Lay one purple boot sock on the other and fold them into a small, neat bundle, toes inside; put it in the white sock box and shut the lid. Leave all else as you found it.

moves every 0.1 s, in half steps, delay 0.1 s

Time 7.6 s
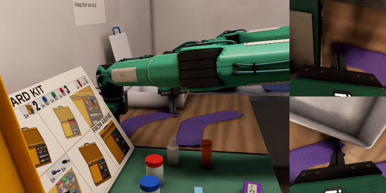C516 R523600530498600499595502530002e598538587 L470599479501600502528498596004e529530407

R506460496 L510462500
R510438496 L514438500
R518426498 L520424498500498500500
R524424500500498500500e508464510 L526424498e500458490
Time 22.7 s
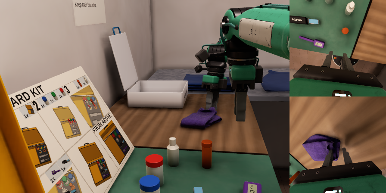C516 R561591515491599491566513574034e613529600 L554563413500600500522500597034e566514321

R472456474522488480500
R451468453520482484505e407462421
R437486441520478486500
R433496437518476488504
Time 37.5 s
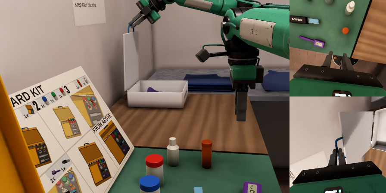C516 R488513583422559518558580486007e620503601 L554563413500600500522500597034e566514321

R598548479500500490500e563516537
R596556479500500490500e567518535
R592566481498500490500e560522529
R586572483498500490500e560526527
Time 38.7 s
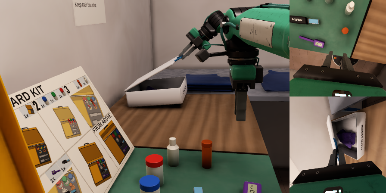C516 R540554571429568517567573485007e655520616 L554563413500600500522500597034e566514321

R530596496500500496500
R520586498498500496500
R512570498
R508554498500502498500
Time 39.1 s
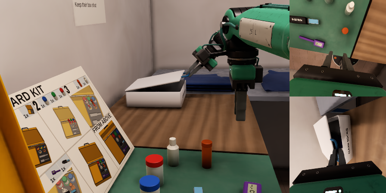C516 R545574570431570516569571485007e658526616 L553563413500600500522500597034e566514321

R506540498
R502530500498500498500
R502528500
R500528500
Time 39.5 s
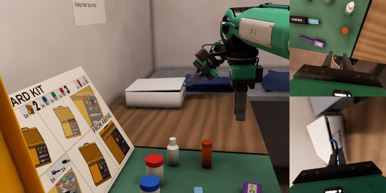C516 R546582570431571517569571484007e657528616 L554563413500600500522500597034e566514321

R500524500
R500520500e488496498
R500522500e490500498
Re490504498
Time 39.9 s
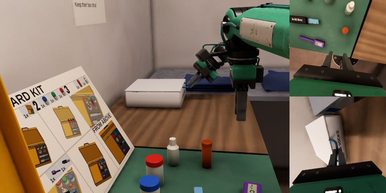C516 R546583570430570517568572485007e657528616 L554563413500600500522500597034e565514321

hold
hold
hold
hold
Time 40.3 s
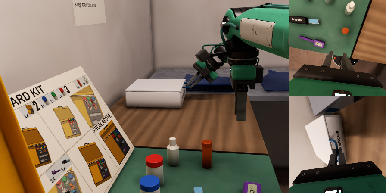C516 R545583570430570517568572485007e657528616 L554563413500600500522500597034e565514321

R504518500498500494510
R504514500498500494509
R508508500
R514488496
R526474492
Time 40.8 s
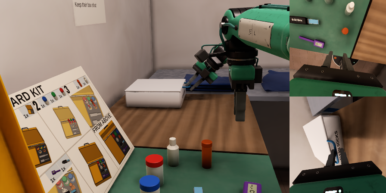C516 R546585570432572516570570484017e657528616 L553563413500600500522500597034e566514321

R536460491500500500508
R538450491
R534440493500500500526
R524430494
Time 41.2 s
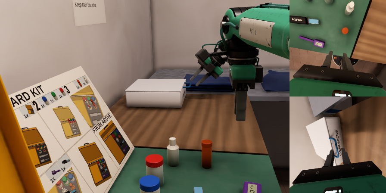C516 R553576568432572516570570484035e664525616 L554563413500600500522500597034e566514321

R518424494500500500515e512474498
R514436494
R508456498
R504478500
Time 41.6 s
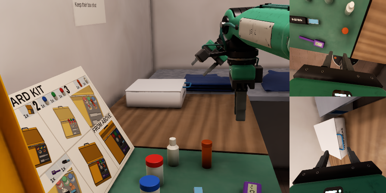C516 R556562567432572516570570484060e667521616 L553563413500600500522500597034e566514321

R502492500
hold
hold
hold
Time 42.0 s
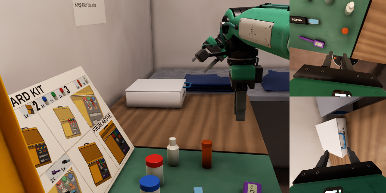C516 R556560567432572516570570484060e667521616 L553563413500600500522500597034e566514321

hold
hold
hold
hold
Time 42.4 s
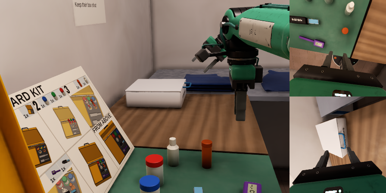C516 R556560567432572516570570484060e667521616 L553563413500600500522500597034e566514321

hold
hold
hold
hold
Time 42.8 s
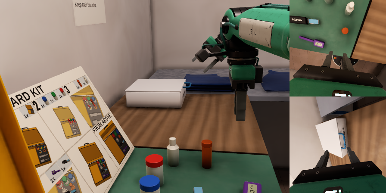C516 R556560567432572516570570484060e667521616 L553563413500600500522500597034e566514321

done
